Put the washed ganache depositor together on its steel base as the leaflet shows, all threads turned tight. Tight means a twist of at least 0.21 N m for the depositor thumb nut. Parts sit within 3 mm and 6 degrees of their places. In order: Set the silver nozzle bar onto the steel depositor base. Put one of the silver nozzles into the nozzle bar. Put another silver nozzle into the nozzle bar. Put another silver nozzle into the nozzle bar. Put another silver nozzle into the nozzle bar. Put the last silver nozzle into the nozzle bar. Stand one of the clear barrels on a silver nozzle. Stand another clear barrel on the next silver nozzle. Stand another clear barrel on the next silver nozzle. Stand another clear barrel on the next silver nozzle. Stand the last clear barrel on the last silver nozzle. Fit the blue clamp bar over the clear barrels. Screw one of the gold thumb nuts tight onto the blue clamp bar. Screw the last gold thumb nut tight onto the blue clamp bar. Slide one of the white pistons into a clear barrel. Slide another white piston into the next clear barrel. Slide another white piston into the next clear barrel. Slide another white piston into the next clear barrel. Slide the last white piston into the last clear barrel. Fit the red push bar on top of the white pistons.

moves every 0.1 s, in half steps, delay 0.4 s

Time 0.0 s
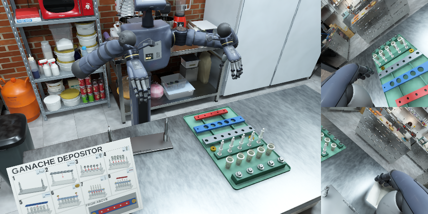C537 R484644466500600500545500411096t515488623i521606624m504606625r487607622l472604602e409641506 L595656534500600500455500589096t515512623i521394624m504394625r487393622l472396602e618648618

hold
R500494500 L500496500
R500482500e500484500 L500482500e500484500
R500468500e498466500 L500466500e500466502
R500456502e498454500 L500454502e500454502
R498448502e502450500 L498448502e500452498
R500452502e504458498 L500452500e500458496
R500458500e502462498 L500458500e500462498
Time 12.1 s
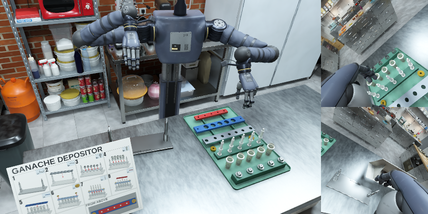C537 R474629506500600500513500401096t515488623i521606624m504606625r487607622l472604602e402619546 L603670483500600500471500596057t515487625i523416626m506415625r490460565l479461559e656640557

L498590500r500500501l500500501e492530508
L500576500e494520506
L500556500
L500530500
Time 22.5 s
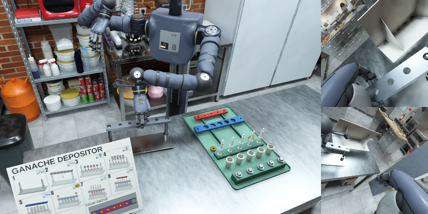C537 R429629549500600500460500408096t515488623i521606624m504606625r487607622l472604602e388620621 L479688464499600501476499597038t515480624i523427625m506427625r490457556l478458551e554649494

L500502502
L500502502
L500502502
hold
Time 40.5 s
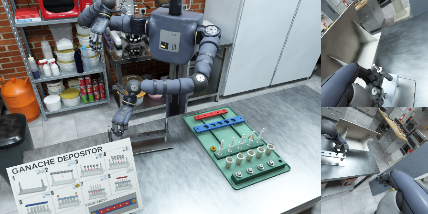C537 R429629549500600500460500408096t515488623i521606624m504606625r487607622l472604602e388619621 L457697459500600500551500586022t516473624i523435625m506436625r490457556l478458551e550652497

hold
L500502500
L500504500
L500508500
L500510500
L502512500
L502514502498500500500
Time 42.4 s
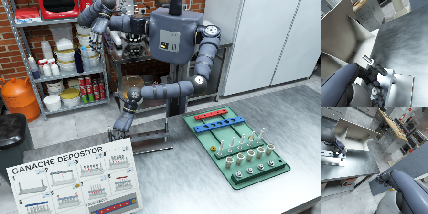C537 R429629549500600500460500408096t515488623i521606624m504606625r487607622l472604602e388619621 L458707458500600499551501586022t516473624i523435625m506436625r490457556l478458551e550655498

L502490502t500507500i500493500m500491500r500501502l500501501
L502468500t500505500i500494500m500493500r501504503l501503503
L500440500i500495500r500501505l500501504
L502416500r500501504l501501503
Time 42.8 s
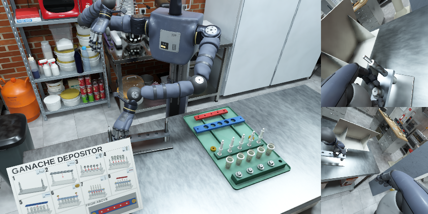C537 R429629549500600500460500408096t515488623i521606624m504606625r487607622l472604602e388619621 L457706458500600499551501586027t516475624i524433625m506433625r490457556l478458551e549655498

L508402498502498500500r500499505l500499504
L532406496502494500500t499501500l501501504e523456477
L559422491500488498500r500500503l501501504
L585452486500480498500
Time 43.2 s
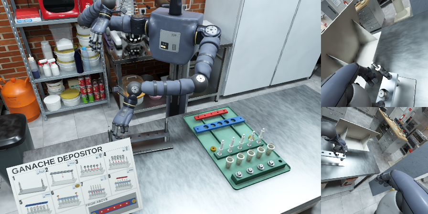C537 R429629549500600500460500408096t515488623i521606624m504606625r487607622l472604602e388619621 L458697458500600499551501586040t516481624i524426625m506426626r490459560l478460554e550652497

L601480483500476500500r500501502l500500501
L607498481502476500500
L607502481502476500500e584502496
L607502483500476498500
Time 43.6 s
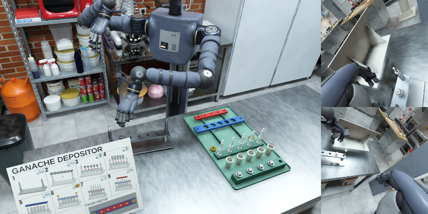C537 R429629549500600500460500408096t515488623i521606624m504606625r487607622l472604602e388620621 L466678457500600499545501589041t515481624i524425625m506425626r490459564l479461559e556644492

L607502483500476498500
L607502483502474500500
L607502483502474500500
L607504483500476498500e577492516
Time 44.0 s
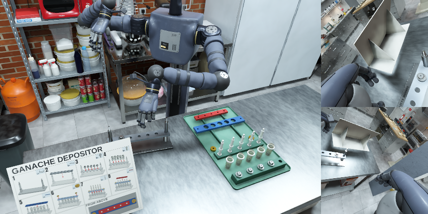C537 R429629549500600500460500408096t515488623i521606624m504606625r487607622l472604602e388619621 L490677453499600499527501596041t515481624i524425625m506425626r490460566l479461560e574645490

L607504483500476498500e575490520
L605504483502476500500e573490524
L605508483502476500500
L605508483500476498500
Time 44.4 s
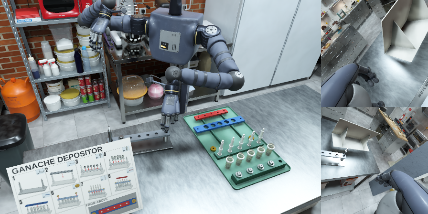C537 R429629549500600500460500408096t515488623i521606624m504606625r487607622l472604602e388619621 L514677450499600500508500600041t515481624i524425625m506425626r490460566l479461560e591645493

L605508483500476498500
L605510483500474500500
L605512483500474500500
L605512483500476500500e552478535
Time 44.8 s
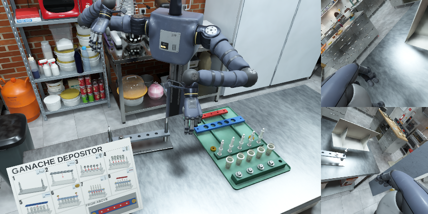C537 R429629549500600500460500408096t515488623i521606624m504606625r487607622l472604602e388620621 L537679446499600500490500599041t515481624i524425625m506425626r490460566l479461560e608643498

L605512483500476500500
L607512483500476498500
L607512483500476498500
L605512483500476500500
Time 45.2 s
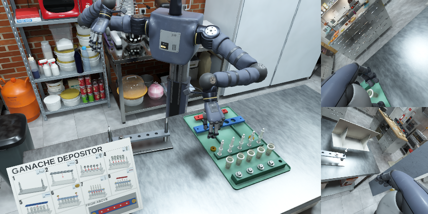C537 R429629549500600500460500408096t515488623i521606624m504606625r487607622l472604602e388620621 L560681442500600500471500596041t515481624i524425625m506425626r490460566l479461560e622641506

L605514483500474500500
L605512483500474500500
L603512483500476500500
L605512483500476500500
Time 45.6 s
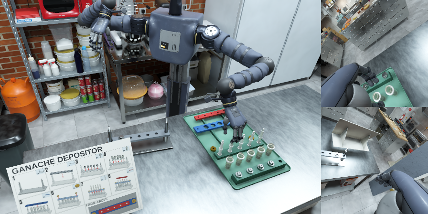C537 R429629549500600500460500408096t515488623i521606624m504606625r487607622l472604602e388619621 L584684438500600500454500589041t515481624i524425625m506425626r490460566l479461560e632636514

L605512483500476498500
L605514483500476498500
L601518483500476500500
L579542488498482500500
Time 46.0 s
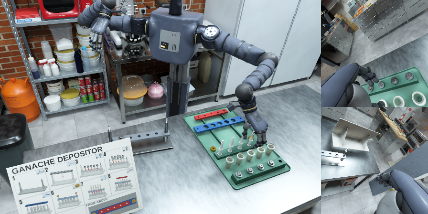C537 R429629549500600500460500408096t515488623i521606624m504606625r487607622l472604602e388619621 L607687434499600500438499578041t515481624i524425625m506425626r490460566l479461560e638633520

L552568493498488498500
L524572495500494498500e490514492
L506560498500498500500
L500532500
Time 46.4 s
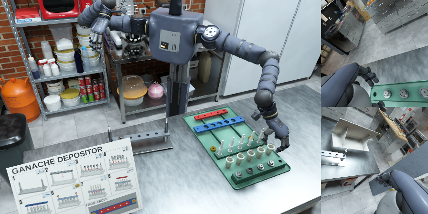C537 R429629549500600500460500408096t515488623i521606624m504606625r487607622l472604602e388619621 L630691431499600500425499566041t515481624i524425625m506425626r490460566l479461560e640632522

L498512502
hold
hold
L500518500
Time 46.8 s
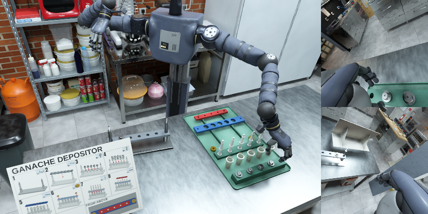C537 R429629549500600500460500408096t515488623i521606624m504606625r487607622l472604602e388619621 L635705430500600501422499563041t515481624i524425625m506425626r490460566l479461560e639635521

L500538500
L500544500
L500538500t500499500m500501500
L500528502t501495499i500502499m500503499r500500499
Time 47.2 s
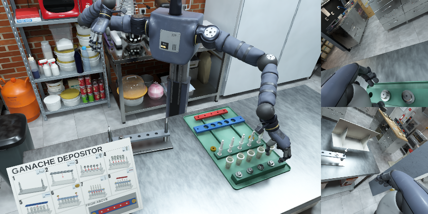C537 R429629549500600500460500408096t515488623i521606624m504606625r487607622l472604602e388619621 L635706430500600500422500563041t515481624i524425625m506425626r490460566l479461560e638635521

L500518502t500498500i500502500m500502500r499500500
L500510500t500496499i500502500m500502499r500500499
Lt500501500i500500501m500499500r500500501
Lm500499500
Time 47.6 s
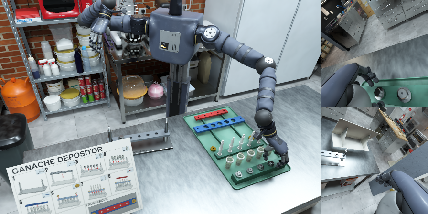C537 R429629549500600500460500408096t515488623i521606624m504606625r487607622l472604602e388619621 L635715430500600500422500563040t515481624i524425625m506426626r490460566l479461560e637639520

Lt500498501i500504500m500503501
Li500506500
Lt500496500i500506500m500505500
Lt500495500i500506500m500506500
Li500506500m500506500
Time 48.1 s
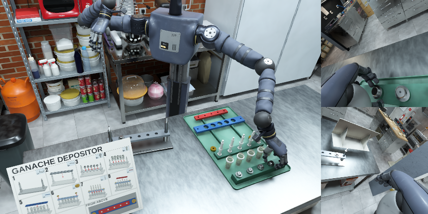C537 R429629549500600500460500408096t515488623i521606624m504606625r487607622l472604602e388619621 L635717430500600500422500563036t515478624i524427626m506427625r490460566l479461559e636640519

Lt500499500i500506500m500505500
Lt500497499i499503499m500502499
Lt501491498i499504498m500503498r500500498l500500499
Lt501484496i499505498m500505498r500500497l501500497
